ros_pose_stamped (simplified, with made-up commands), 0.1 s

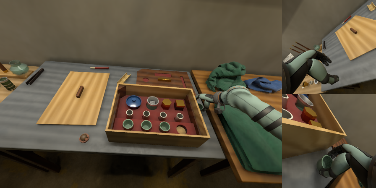R 444 -484 34, 0 -1 -100, 99 16 0, 38, tips 13 14 105, 18 64 105, 3 65 105. L 517 358 172, -1 -1 -100, -100 -1 1, 42, tips 12 -12 105, 18 -67 105, 3 -67 105. Base. Head -19 35. Camera 190 -29 525, 63 -27 -73, -32 -95 7
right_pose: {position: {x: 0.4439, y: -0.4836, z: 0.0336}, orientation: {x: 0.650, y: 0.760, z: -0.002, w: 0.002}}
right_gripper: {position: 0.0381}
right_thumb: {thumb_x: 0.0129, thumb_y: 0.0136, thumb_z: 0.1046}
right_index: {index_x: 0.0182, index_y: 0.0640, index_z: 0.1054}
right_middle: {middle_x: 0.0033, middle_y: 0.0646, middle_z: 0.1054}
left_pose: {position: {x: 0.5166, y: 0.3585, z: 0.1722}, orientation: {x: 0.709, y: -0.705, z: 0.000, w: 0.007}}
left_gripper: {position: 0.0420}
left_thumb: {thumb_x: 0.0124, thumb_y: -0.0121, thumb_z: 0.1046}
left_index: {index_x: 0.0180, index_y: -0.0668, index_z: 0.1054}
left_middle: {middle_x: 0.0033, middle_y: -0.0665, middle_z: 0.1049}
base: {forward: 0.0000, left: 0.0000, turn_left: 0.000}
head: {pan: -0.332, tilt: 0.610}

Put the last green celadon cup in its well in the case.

right_pose: {position: {x: 0.4440, y: -0.4837, z: 0.0528}, orientation: {x: 0.650, y: 0.760, z: -0.002, w: 0.002}}
right_gripper: {position: 0.0231}
right_thumb: {thumb_x: 0.0137, thumb_y: 0.0267, thumb_z: 0.1027}
right_index: {index_x: 0.0178, index_y: 0.0542, index_z: 0.1043}
right_middle: {middle_x: 0.0033, middle_y: 0.0586, middle_z: 0.1044}
left_pose: {position: {x: 0.5166, y: 0.3585, z: 0.1723}, orientation: {x: 0.708, y: -0.706, z: 0.000, w: 0.008}}
left_gripper: {position: 0.0419}
left_thumb: {thumb_x: 0.0122, thumb_y: -0.0118, thumb_z: 0.1046}
left_index: {index_x: 0.0180, index_y: -0.0661, index_z: 0.1052}
left_middle: {middle_x: 0.0033, middle_y: -0.0668, middle_z: 0.1047}
head: {pan: -0.331, tilt: 0.610}
